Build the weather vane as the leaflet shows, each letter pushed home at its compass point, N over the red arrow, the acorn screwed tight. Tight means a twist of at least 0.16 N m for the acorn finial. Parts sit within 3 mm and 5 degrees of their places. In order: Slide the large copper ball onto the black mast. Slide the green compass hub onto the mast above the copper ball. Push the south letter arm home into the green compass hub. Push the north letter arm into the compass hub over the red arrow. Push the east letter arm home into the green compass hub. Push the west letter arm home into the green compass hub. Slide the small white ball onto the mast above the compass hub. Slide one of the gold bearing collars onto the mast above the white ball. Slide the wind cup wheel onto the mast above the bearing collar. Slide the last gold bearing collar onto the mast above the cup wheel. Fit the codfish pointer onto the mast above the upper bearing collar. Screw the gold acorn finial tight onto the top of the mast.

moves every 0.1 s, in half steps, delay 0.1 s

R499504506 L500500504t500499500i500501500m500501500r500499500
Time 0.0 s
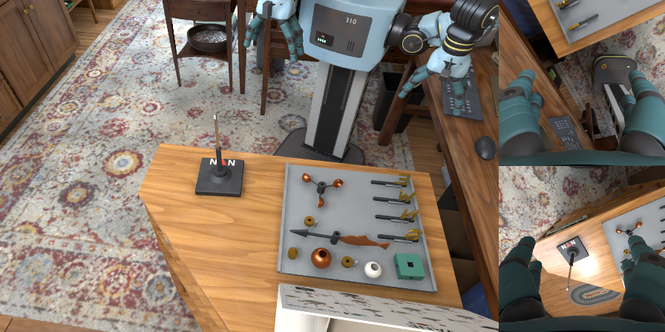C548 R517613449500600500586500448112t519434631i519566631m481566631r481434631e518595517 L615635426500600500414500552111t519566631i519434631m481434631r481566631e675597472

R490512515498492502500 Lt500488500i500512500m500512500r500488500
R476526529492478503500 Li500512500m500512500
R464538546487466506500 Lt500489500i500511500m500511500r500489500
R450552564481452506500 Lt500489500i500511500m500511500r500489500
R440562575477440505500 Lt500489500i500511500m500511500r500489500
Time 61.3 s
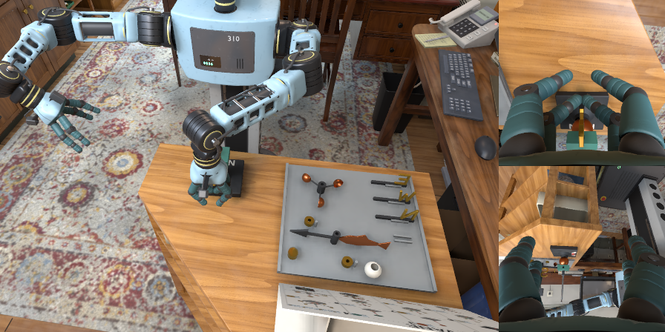C548 R389666430564576505492500600112t519434631i519566631m481566631r481434631e358631504 L479676381501600500400501507021t518519631i519481631m481493630r481507630e535623433

Lm500506497r500494498
Lm500508496r500492497
Lm500510495r500490497
Lm500511494r500489496
Lm500513493r500488495
L503502510
L503502512
hold
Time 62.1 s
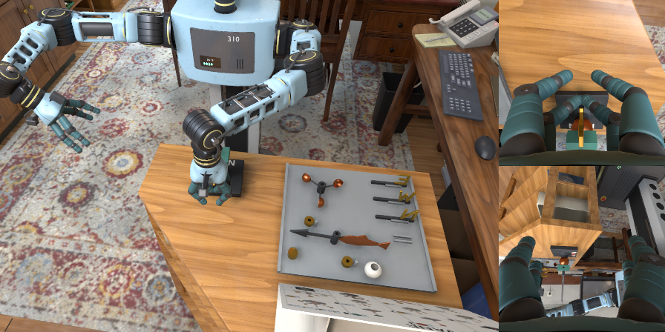C548 R389667430564576505492500600112t519434631i519566631m481566631r481434631e358631505 L479676381500600500400500507021t518519631i519481631m481494629r481506630e536623433

hold
hold
L502498498
L502492486
L500470482
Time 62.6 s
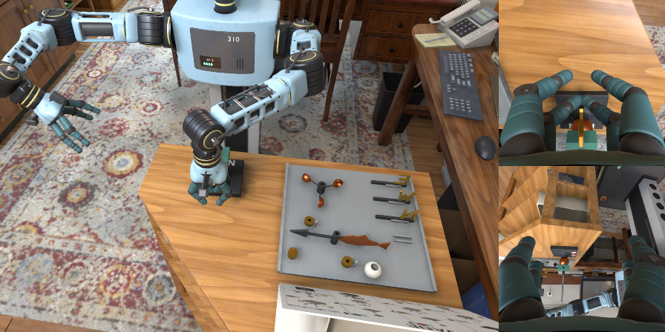C548 R389667430564576505492500600112t519434631i519566631m481566631r481434631e358631505 L479676381500600500400500507021t518519631i519481631m481494629r481505630e536623434

L500450486m500502500r500499499
L501438492
L502440498r500499499
L504456502
Lm500502499
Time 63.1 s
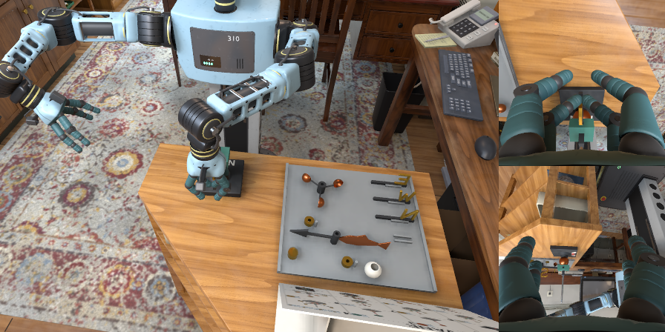C548 R389666431564576505492500600112t519434631i519566631m481566631r481434631e358631504 L479665378500600501400500507021t518519631i519481631m481493630r481507630e530620435

hold
hold
hold
L531504478500492500500t500498500i500502500m500490501r500510501
L560506453500482500500
L592510437500472500500
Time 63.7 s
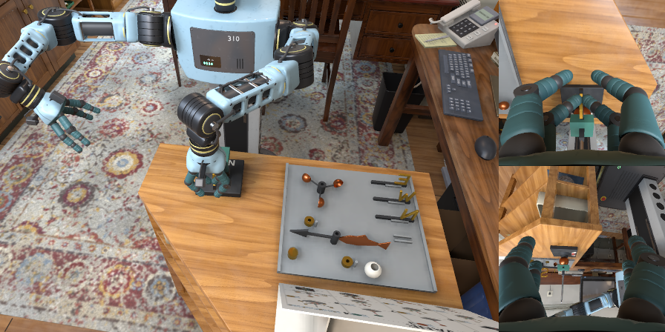C548 R389666431564576505492500600112t519434631i519566631m481566631r481434631e358631504 L480664378501600501400500506021t518519631i519481631m481492630r481508630e529620435

L612514437498464500500
L629516449498460500500e547502492
L637516464498456500500
L643514483498454500500
L643516497500452500500
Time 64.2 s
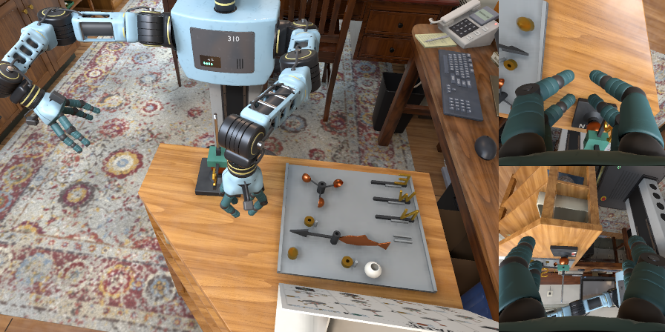C548 R389666430564576505492500600112t519434631i519566631m481566631r481434631e358631504 L501666365500600501402500482018t518517631i519483631m481483631r481517631e535622434

L644516510500452500500
L643516518500452500500e618492523
L642516521500454500500e611492530
L642516523500454500500e601494534
L642518525500454500500
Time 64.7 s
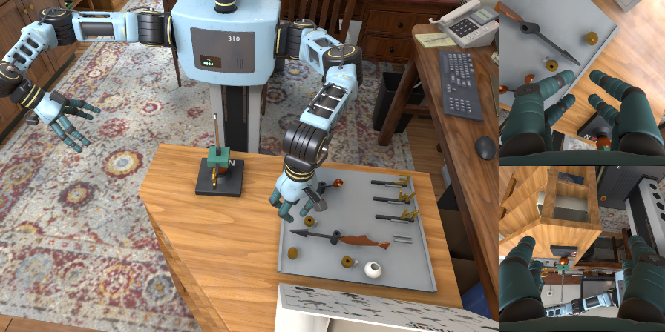C548 R389666431564576505492500600112t519434631i519566631m481566631r481434631e358631505 L530669366500600500413500450018t518517631i519483631m481483631r481517631e561620437

L642518523500452500500
L642518523502452500500
L642516523502452500500
L640516523500452498500
L640516523500452498500e548506534
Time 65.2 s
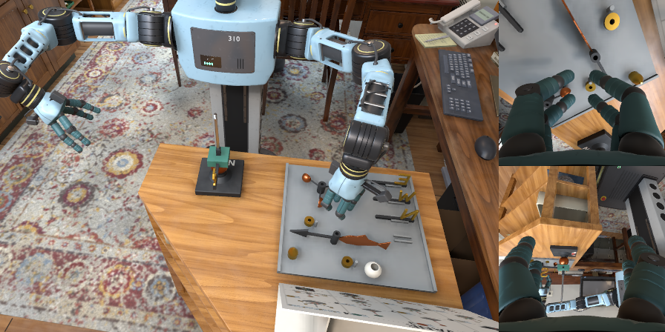C548 R389666431564576505492500600112t519434631i519566631m481566631r481434631e358631504 L562672371499600500437500422018t518517631i519483631m481483631r481517631e582623446

L640516523500454498500
L640516523500454500500
L640516523500454500500
L640518523500452498500
L632516522500454498500
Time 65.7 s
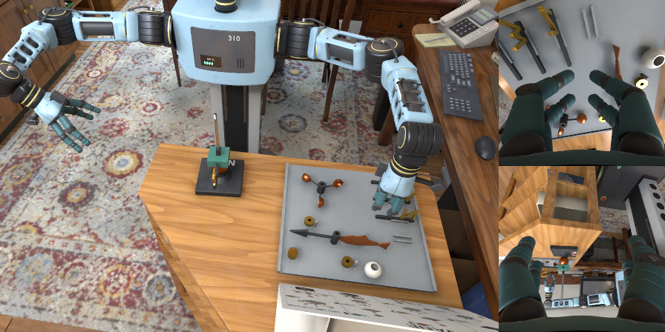C548 R389666431564576505492500600112t519434631i519566631m481566631r481434631e358631504 L588675375499600500463500407018t518517631i519483631m481483631r481517631e589625451

L618514521500460498500
L581510516500474498500
hold
hold
hold
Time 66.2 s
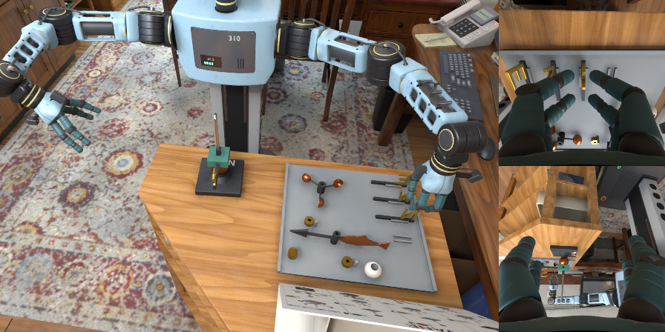C548 R389666430564577505492500600112t519434631i519566631m481566631r481434631e358631504 L609678378499600500487500401018t518517631i519483631m481483631r481517631e590628452

hold
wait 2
L498500502
L496500501
hold
hold
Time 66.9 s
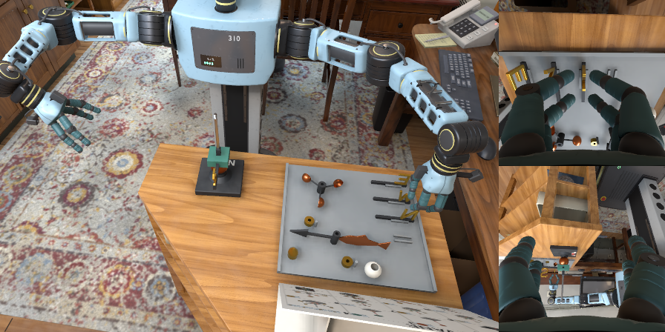C548 R389666430564576505492500600112t519434631i519566631m481566631r481434631e358631504 L609677378500600500487500401018t518517631i519483631m481483631r481517631e590628452

hold
L500520502
L500538502
L500554502498498500500
L500560502e504512500
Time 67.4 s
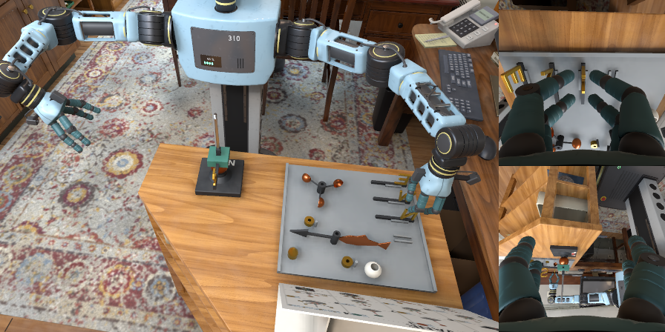C548 R389666431564576505492500600112t519434631i519566631m481566631r481434631e358631504 L609681378500600500487500401018t518517631i519483631m481483631r481517631e590628452

L498556502
L498548502
L500540502
L500534502
hold
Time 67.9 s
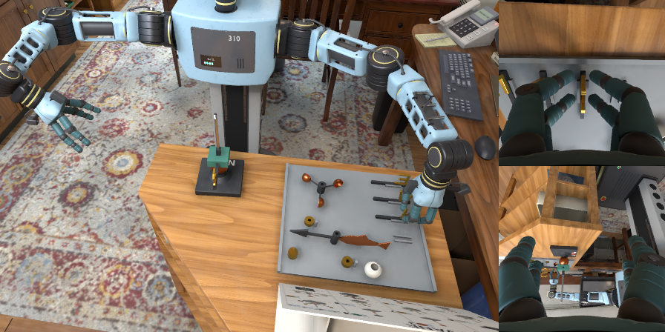C548 R389666430564576505492500600112t519434631i519566631m481566631r481434631e358631504 L609691378500600500488500401018t518517631i519483631m481483631r481517631e591631452

L500512502
hold
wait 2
Lm500510498r500490498
hold
Lm500510498r500490498
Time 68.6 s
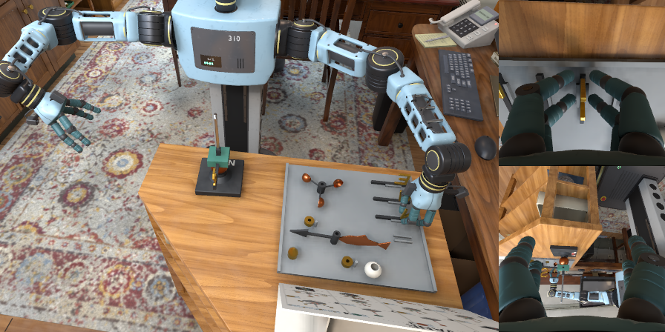C548 R389666430564576505492500600112t519434631i519566631m481566631r481434631e358631504 L609693378500600499488500401018t518517631i519483631m481485631r481515631e591632452

Lm500507499r500494499
Lm500510498r500490498
Lm500510497r500489497
Lm500512495r500488495
Lm500514493r500486493
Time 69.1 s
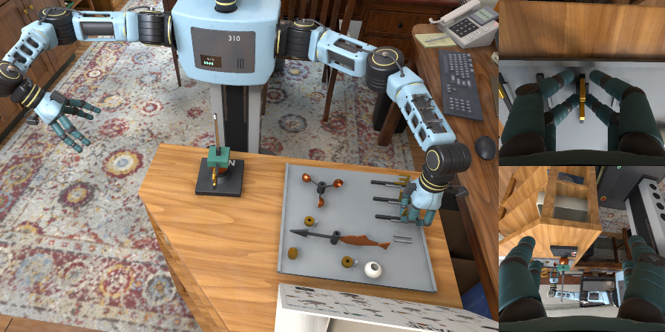C548 R389666431564576505492500600112t519434631i519566631m481566631r481434631e358631504 L609693378500600499488499401018t518517631i519483631m481491631r481509631e591632452

hold
Lr500486493
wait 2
L495474505500504500500
L487450508500514500500
L465442520500536502500
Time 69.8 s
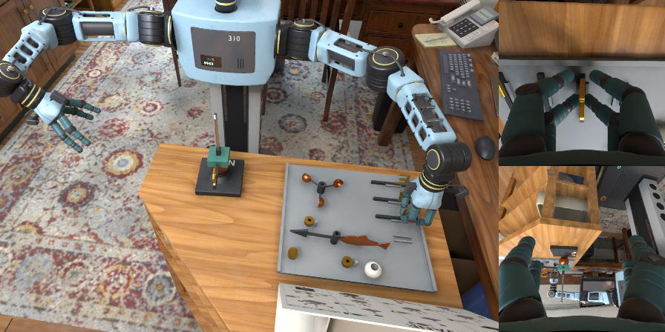C548 R389666430564576505492500600112t519434631i519566631m481566631r481434631e358631504 L608691378500600500487500401018t518517631i519483631m481492631r481509631e591632452

L444452533500558502500
L430464542500574500500
L422472545500582500500e531486544
L420478547500586500500
L420480547502586502500
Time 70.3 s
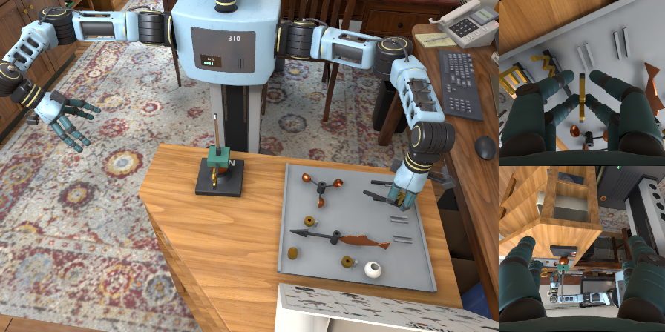C548 R389666431564576505492500600112t519434631i519566631m481566631r481434631e358631504 L595682385500600499441499419018t518517631i519483631m481492631r481509631e598628462

L419480549502586502500
L420480547502586502500
L418480546502586500500
L420480547502586500500
L420480547502588502500
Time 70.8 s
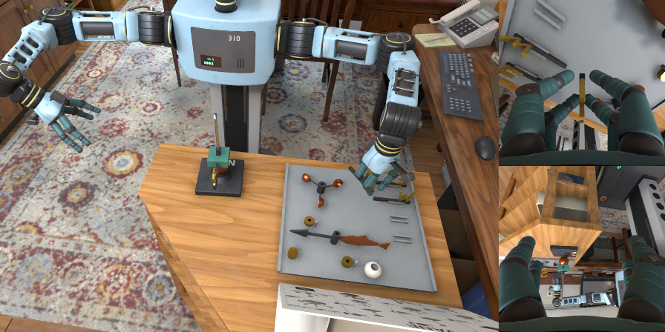C548 R389666431564576505492500600112t519434631i519566631m481566631r481434631e358631504 L580678393500600500408500461018t518517631i519483631m481492631r481509631e601629467

L420480547502588502500e501490506
L420480547502586502500
L420480547502586502500
L419480549502586500500
L418480546502586502500
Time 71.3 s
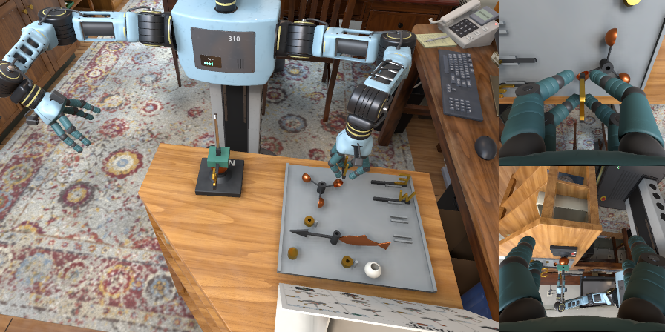C548 R389666431564576505492500600112t519434631i519566631m481566631r481434631e358631504 L564673402500600500402500520018t518517631i519483631m481492631r481509631e602628468

L418480546502586502500
L420482547502586502500
L420482547502588500500e484474482
L420482547500588500500
L420480547502586500500
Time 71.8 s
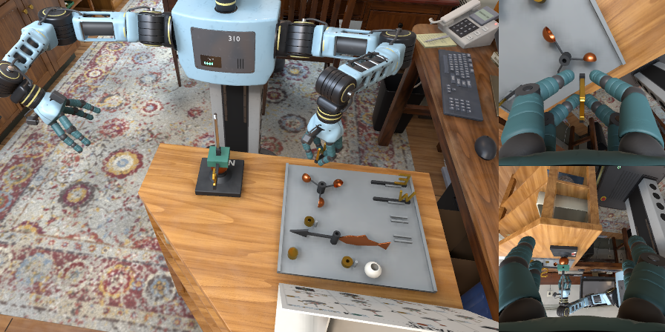C548 R389666430564576505492500600112t519434631i519566631m481566631r481434631e358631504 L548669411500600500431500573018t518517631i519483631m481492631r481509631e600626466

L420480547502586502500
L420480547502586502500
L420480547502586502500
L420480547502586500500
L420482547502586500500e460468465
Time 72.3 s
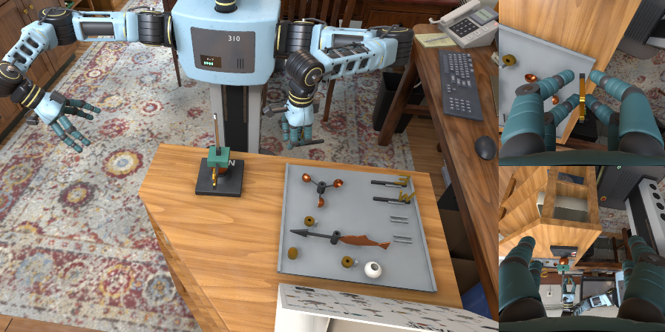C548 R389666431564576505492500600112t519434631i519566631m481566631r481434631e358631504 L530664421501600500491500600018t518517631i519483631m481492631r481509631e594620460

L420482547502586500500
L420480547500586502500
L420480547502586502500
L422480545502586502500
L422482547502586500500e442472465
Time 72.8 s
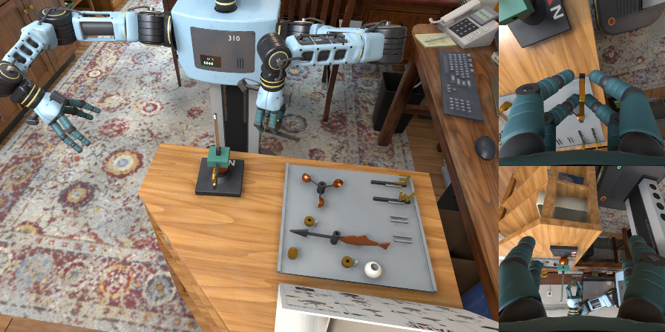C548 R389666431564576505492500600112t519434631i519566631m481566631r481434631e358631504 L515660429501600500544499590018t518517631i519483631m481492631r481509631e587615454

L422482547500586500500e438472466
L422480547500584500500e435472468
L422480547500584502500e431476469
L422480545502584502500e429480471
L422482545502586502500e425482473
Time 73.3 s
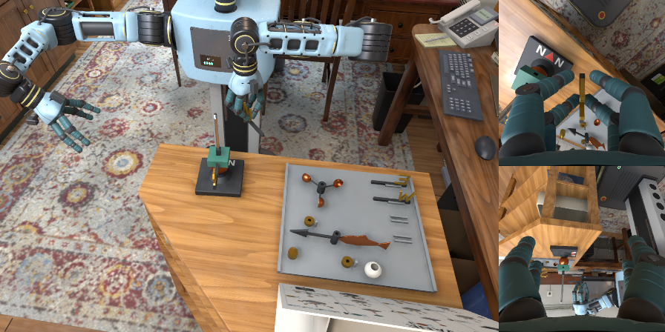C548 R389666431564576505492500600112t519434631i519566631m481566631r481434631e358631504 L498656438502600499587499548018t518517631i519483631m481492631r481509631e575610447

L422480545502586500500
L428482544500582500500
L450488532500558500500
L474494519500532502500
hold
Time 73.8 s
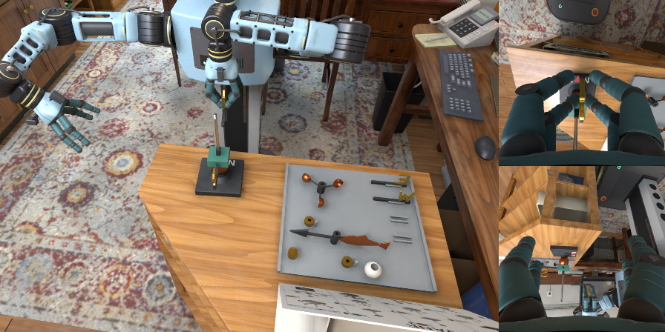C548 R389667431564576505492500600112t519434631i519566631m481566631r481434631e358631504 L484652446502600499600498497018t518517631i519483631m481492631r481509631e559607441

hold
L502502502
hold
hold
hold
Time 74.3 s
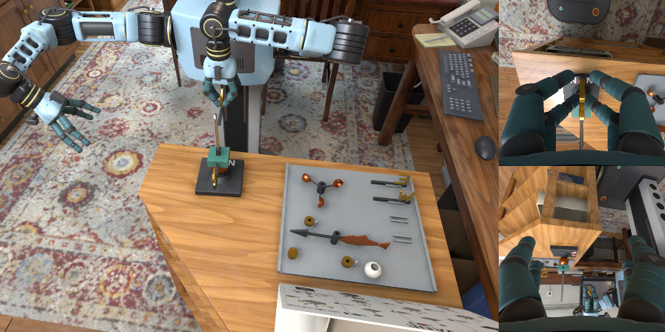C548 R389666431564576505492500600112t519434631i519566631m481566631r481434631e358631504 L483652446501600499600499494018t518517631i519483631m481492631r481509631e558607441

L506502501
hold
hold
L504502502
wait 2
R502498502 L502500502
R502488502e500486496 L502490502e498484502
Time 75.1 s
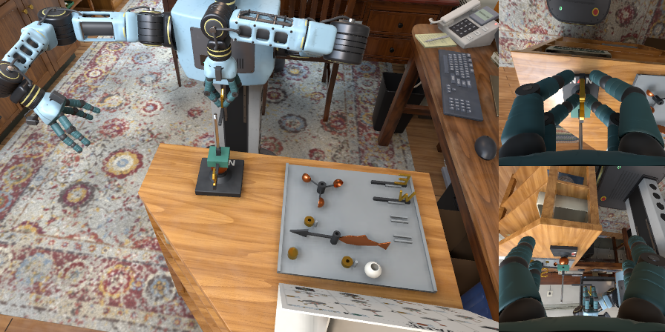C548 R389666431564576505492500600112t519434631i519566631m481566631r481434631e358631504 L483652446501600499600499494018t518517631i519483631m481492631r481509631e559607441

R502474502e500470496 L502476502e498468502
R502458502e500454496 L502458502e498452502
R502444502e500444496 L504444502e498444502
R502434502e500440496 L504436502e498440502
R504434500e500438496 L502434500e498438502
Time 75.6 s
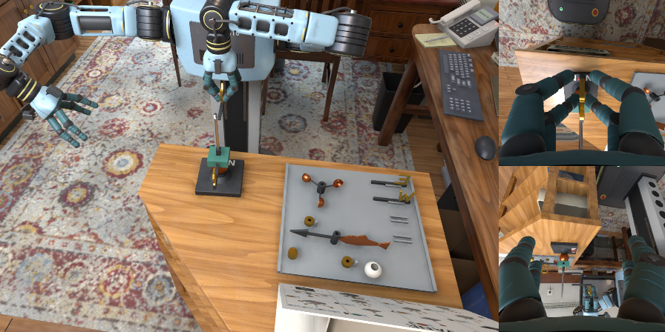C548 R389660431564576505492500600112t519434631i519566631m481566631r481434631e358625504 L483646446501600499600499494018t518517631i519483631m481492631r481509631e559601441

R504438500e500440496 L502440502e498438502
R502442502e500440496 L502444502e498440502
R502446502e500442496 L502446502e498442502
R502450502e500444498 L502450502e498444500
R502446502e500442496 L504448502e498442500
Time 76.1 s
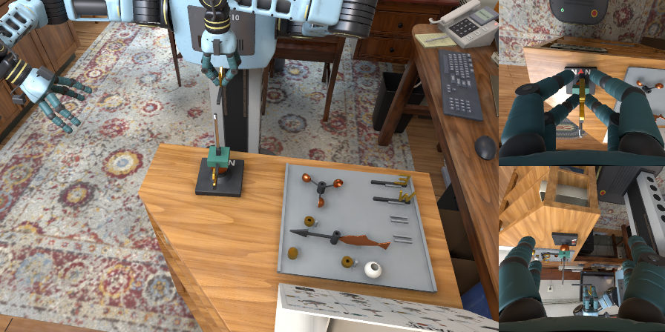C548 R389648431564576505492500600112t519434631i519566631m481566631r481434631e358613504 L483633446501600499600499494018t518517631i519483631m481492631r481509631e559589441

R502442502e500440496 L504444502e498440500
R502442502e500438496 L504442502e498438502
R504444502e500440496 L502444502e498440502
R504446502e500442496 L502446502e498442502
R504452502e500444496 L502452500e498446500
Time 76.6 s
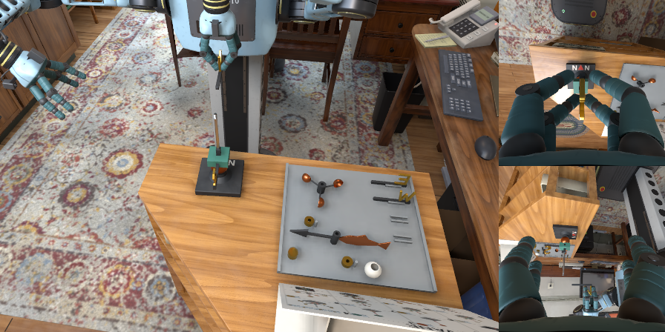C548 R389636431564576505492500600112t519434631i519566631m481566631r481434631e358602504 L483621446501600499600499494018t518517631i519483631m481492631r481509631e559578441

R502462502e500448498 L502464500e500452498
L504480502
L504492502
hold
hold
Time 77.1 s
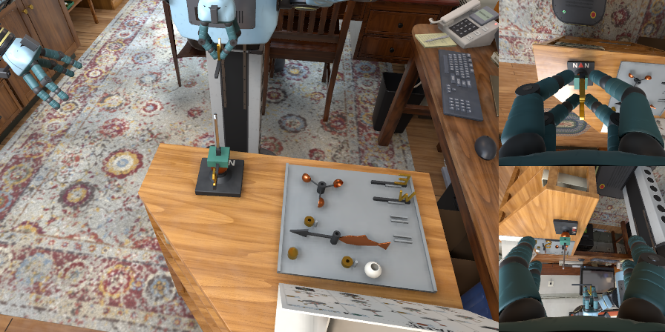C548 R389629431564576505492500600112t519434631i519566631m481566631r481434631e358593504 L483614446501600499600499494018t518517631i519483631m481492631r481509631e559570441

L503534506
L503570512
L504608519
L504626521e496538481
L505638525e492542481
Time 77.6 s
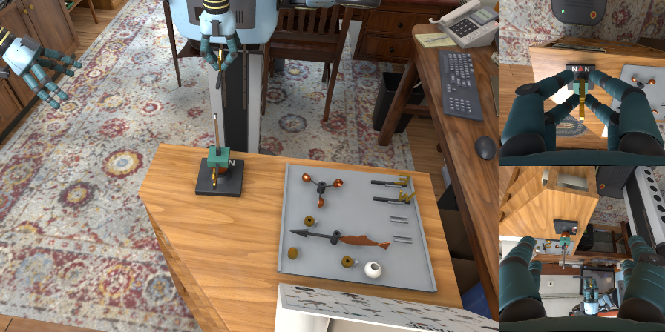C548 R389629431564576505492500600112t519434631i519566631m481566631r481434631e358593504 L483626448501600499600499494018t518517631i519483631m481492631r481509631e559573440

L505640525e490546481
L505640523e482550482
L504638517
L504630502
L502618486
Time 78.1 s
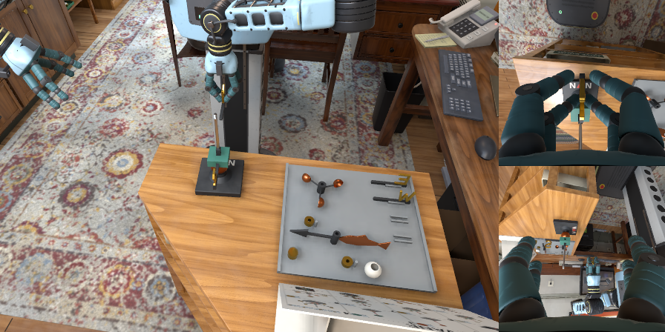C548 R389629431564576505492500600112t519434631i519566631m481566631r481434631e358593505 L484654452501600499600499494018t518517631i519483631m481492631r481509631e556583435

L501598472
L500576466
L501548474
hold
hold
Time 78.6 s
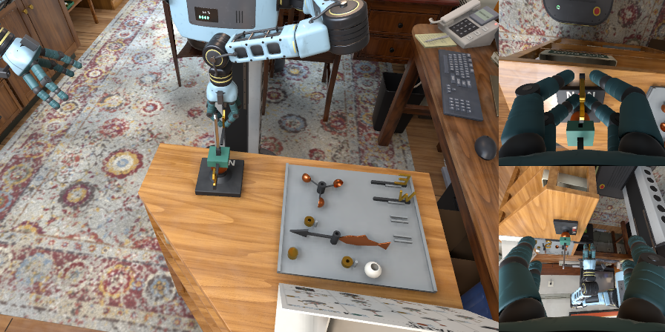C548 R389629431564576505492500600112t519434631i519566631m481566631r481434631e358593505 L484672446501600500600499494018t518517631i519483631m481492631r481509631e554593433

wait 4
L500500500
hold
hold
L502500502
hold
hold
L503502494
L502504486
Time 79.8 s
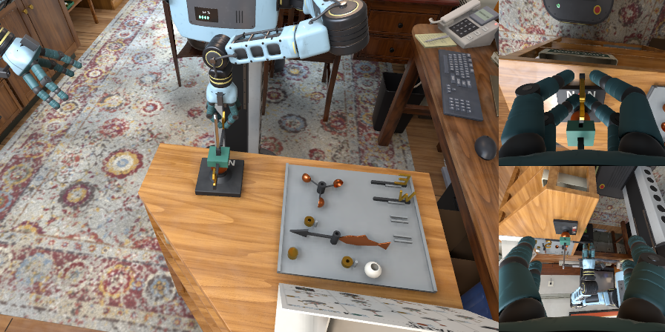C548 R389629431564576505492500600112t519434631i519566631m481566631r481434631e358593504 L483671446501600499600499494018t518517631i519483631m481492631r481509631e554593433

L500504482
L500502482
L500502484e502492500
L500502486e502492500
L501502490e502494500
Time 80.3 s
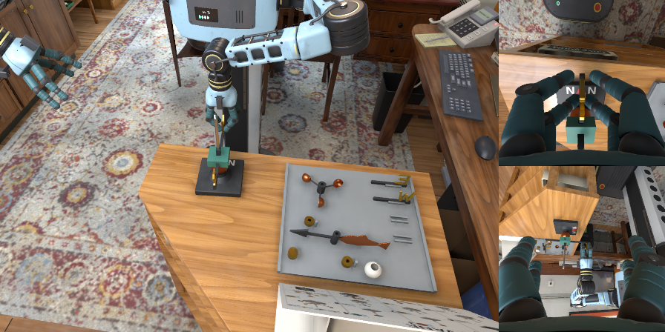C548 R389629431564576505492500600112t519434631i519566631m481566631r481434631e358593504 L483672442501600499600499494018t518517631i519483631m481492631r481509631e555594433

Le502496500
hold
hold
hold
Lt500492500i500507500m500505497r500494497
Lt500488499i500510499m500508495r500491495
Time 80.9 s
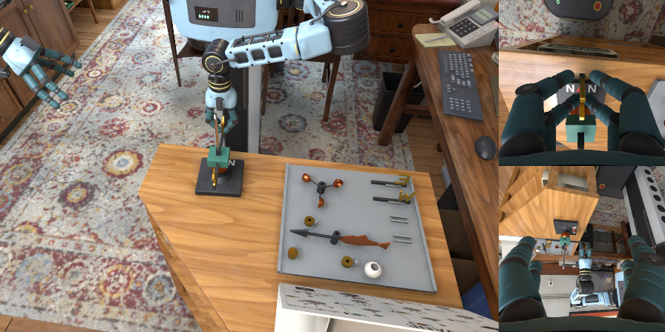C548 R389629431564576505492500600112t519434631i519566631m481566631r481434631e358593505 L483672441501600499600499494015t518515631i519484631m481491631r481509631e555593433

Li500510498m500511494r500488494
Li500508498m500514493r500486493
Lr500486493
Li500503499
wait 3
L501502492
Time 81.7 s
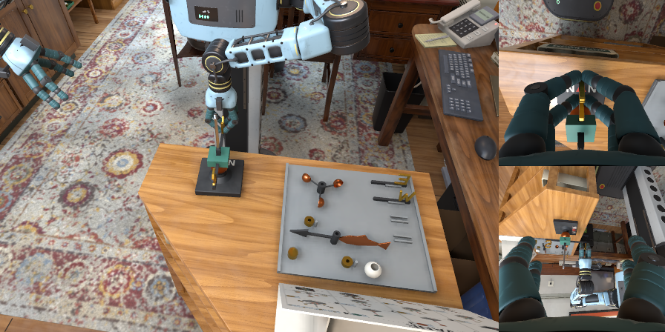C548 R389629431564576505492500600112t519434631i519566631m481566631r481434631e358593505 L483672441501600499600499494000t518506631i519493630m481491630r481508630e555593433

L500502484500498500500
L498502480
L500502482
L500502484
L502502486
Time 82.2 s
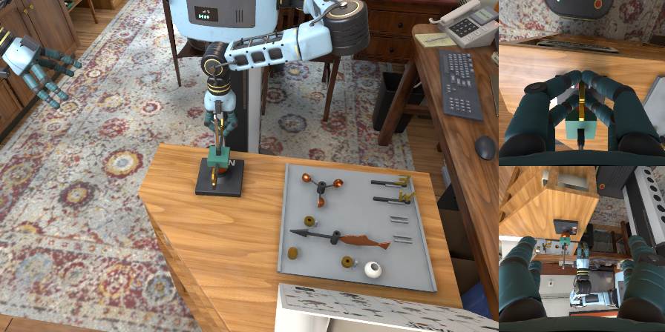C548 R389629431564576505492500600112t519434631i519566631m481566631r481434631e358593505 L483672438501600499600499495000t518506631i519493630m481491630r481508630e555594433

hold
hold
hold
hold
Lt500499500i500501500m500502500r500498500
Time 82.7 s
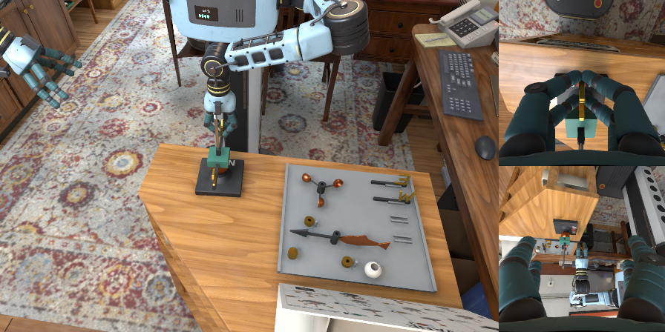C548 R389629431564576505492500600112t519434631i519566631m481566631r481434631e358593504 L483672437501600499600499495000t519506631i519493630m481491630r481508630e555594433

L502502498t499500500i500501500m500499500r500501500
L502502500t500502500i500498500m500498500r500502500
L502502502t500505500i500495500m500496500r500504500
L501502504t500512500i500489500m500490500r500509500
L503498506t500512500i500488500m500491500
R504500502 L503476508t500507500i500493501m500495500
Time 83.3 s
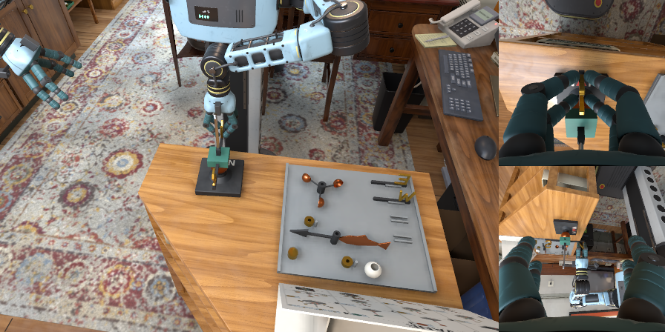C548 R389629430564576505492500600112t519434631i519566631m481566631r481434631e358593504 L482672437501600499600499495008t518512631i519488630m481486631r481513631e555594433

L503452506
L501436504e511462507
L502434502e507460509
L502452502
hold
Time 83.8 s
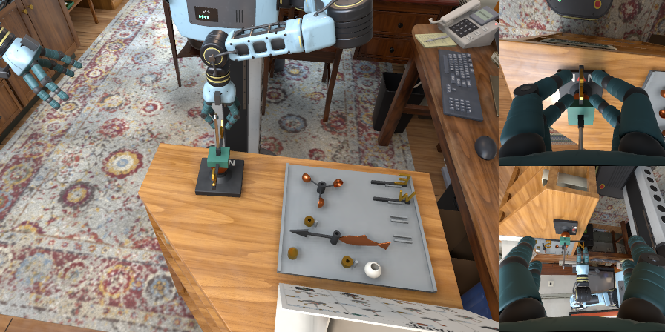C548 R389629431564576505492500600112t519434631i519566631m481566631r481434631e358593504 L483663438501600499600499495022t518519631i519481631m481481631r481519631e556589434

hold
hold
hold
L523480491506488501500
L549460480514474502500t500495499i500508498m500507498r500493498
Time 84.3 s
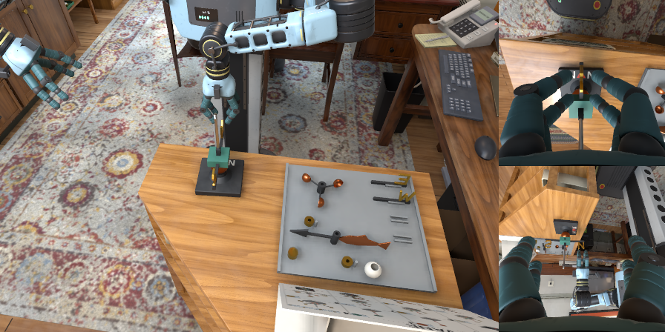C548 R389629430564576505492500600112t519434631i519566631m481566631r481434631e358593504 L483659438501600499600499495022t518519631i519481631m481481631r481519631e557587434

L583454464522458503500t500498500i500502500m500502500r500498500
L606464455530448504500t500494498i500510497m500509497r500491497
L621486448534440506500t500501501i500499501m500498501r500501501
L626504445535436508500i500498501m500498501r500502501e610524558
L626522445533436512500
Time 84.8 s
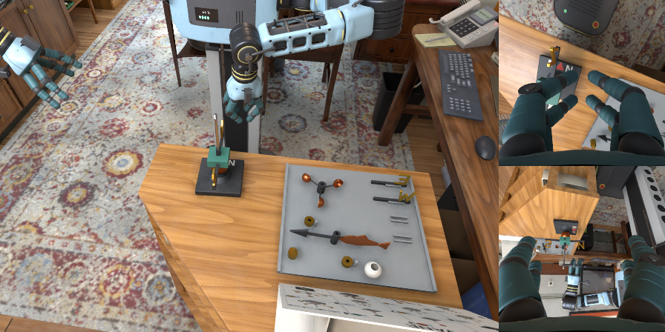C548 R389629430564576505492500600112t519434631i519566631m481566631r481434631e358593504 L500652430495599516596500527013t518516631i519487630m481486630r481514630e574589440

L626534445533436514500
L625544447530436518500
L625546447528436520500i500499500
L625548449526438521500
L623548451523438523500
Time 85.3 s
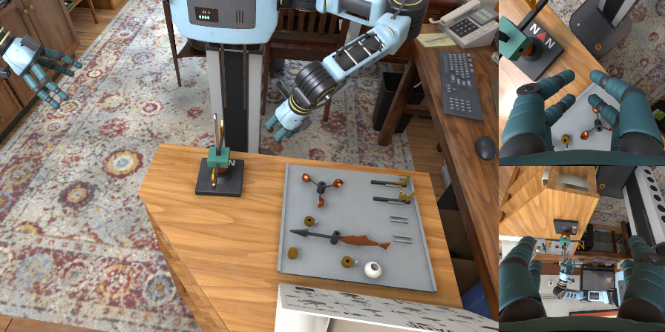C548 R389629430564576505492500600112t519434631i519566631m481566631r481434631e358593504 L525659418472591531575500566017t518517631i519483631m481484631r481516631e593597454

L623550451519438526500
L623550451517438528500e531520544
L623550451514438530500
L621548452512438530500
L612546457509442527500
